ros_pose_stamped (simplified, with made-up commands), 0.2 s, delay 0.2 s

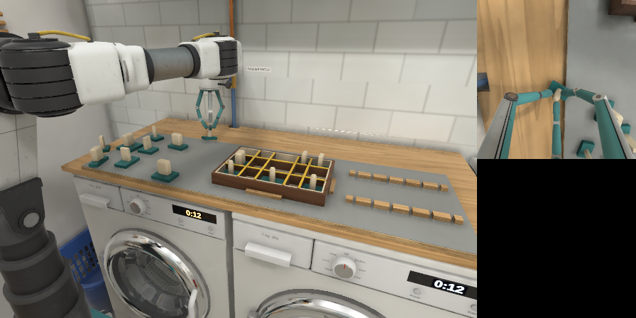R 684 -142 60, -7 1 -100, -87 49 7, 21, tips 0 -17 199, 15 8 199, -14 8 200. Base. Camera -274 -678 427, 83 36 -43, 39 -92 -2
pose: {position: {x: 0.6845, y: -0.1416, z: 0.0596}, orientation: {x: 0.503, y: -0.863, z: -0.022, w: 0.030}}
gripper: {position: 0.0206}
thumb: {thumb_x: 0.0000, thumb_y: -0.0167, thumb_z: 0.1994}
index: {index_x: 0.0146, index_y: 0.0084, index_z: 0.1991}
middle: {middle_x: -0.0143, middle_y: 0.0082, middle_z: 0.1996}
base: {forward: 0.0000, left: 0.0000, turn_left: 0.000}

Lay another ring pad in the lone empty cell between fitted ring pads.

pose: {position: {x: 0.6844, y: -0.1414, z: 0.0574}, orientation: {x: 0.503, y: -0.863, z: -0.021, w: 0.029}}
gripper: {position: 0.0103}
thumb: {thumb_x: 0.0000, thumb_y: -0.0109, thumb_z: 0.1984}
index: {index_x: 0.0113, index_y: 0.0067, index_z: 0.1981}
middle: {middle_x: -0.0078, middle_y: 0.0048, middle_z: 0.1977}
